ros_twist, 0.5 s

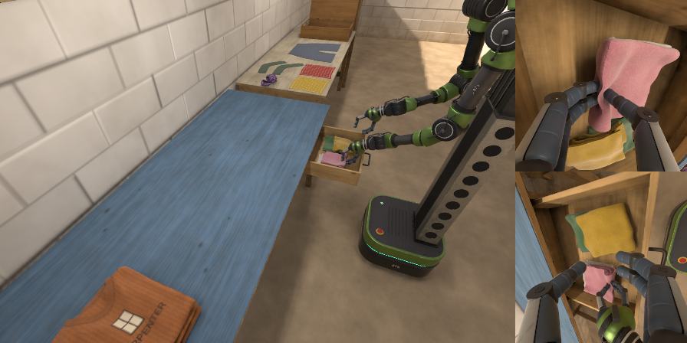R 438 -106 852, 44 0 -90, -90 -1 -44, 42, tips 0 -30 146, 12 29 147, -12 29 147. L 477 61 719, 42 0 -91, 91 1 42, 4, tips 0 12 146, 12 -10 147, -12 -9 147. Base. Camera 482 1379 1725, 30 -69 -67, -92 -38 -2

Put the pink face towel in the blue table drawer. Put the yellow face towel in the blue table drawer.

right_twist: {linear: {x: 0.000, y: 0.000, z: 0.000}, angular: {x: 0.00, y: 0.00, z: 0.00}}
right_gripper: {position: 0.042}
right_thumb: {thumb_x: 0.000, thumb_y: 0.000, thumb_z: 0.000}
right_index: {index_x: 0.000, index_y: 0.000, index_z: 0.000}
right_middle: {middle_x: 0.000, middle_y: 0.000, middle_z: 0.000}
left_twist: {linear: {x: -0.012, y: -0.001, z: 0.048}, angular: {x: -0.01, y: -0.02, z: 0.00}}
left_gripper: {position: 0.000}
left_thumb: {thumb_x: 0.000, thumb_y: 0.000, thumb_z: 0.000}
left_index: {index_x: 0.000, index_y: 0.000, index_z: 0.000}
left_middle: {middle_x: 0.000, middle_y: 0.000, middle_z: 0.000}
cmd_vel: {linear: {x: 0.000, y: 0.000}, angular: {z: 0.000}}
